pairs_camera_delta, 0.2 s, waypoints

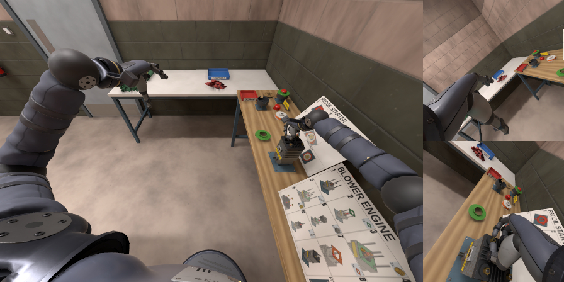R 396 -23 743, 0 69 72, 14 -71 68, 5, tips 16 32 106, 21 60 108, 6 45 69, -10 42 62, -21 41 56. L -189 -175 483, 17 29 94, -32 92 -23, 96, tips 15 13 123, 24 -106 124, 6 -106 126, -10 -40 66, -22 -39 60. Base. Camera 1555, 0 -69 -72

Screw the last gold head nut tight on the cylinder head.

R: position x=+1 y=+0 z=+0 grip=-3 thumb thumb_x=-9 thumb_y=+2 thumb_z=+0 index index_x=+7 index_y=-3 index_z=+0 middle middle_x=+0 middle_y=+0 middle_z=+0 ring ring_x=+0 ring_y=+0 ring_z=-1 little little_x=+0 little_y=+0 little_z=+0 | L: position x=+0 y=+0 z=+0 thumb thumb_x=+0 thumb_y=+0 thumb_z=+0 index index_x=+0 index_y=+0 index_z=+0 middle middle_x=+0 middle_y=+0 middle_z=+0 ring ring_x=+0 ring_y=+0 ring_z=-1 little little_x=+1 little_y=+0 little_z=+0 | base forward=+0 left=+0 turn_left=+0.0
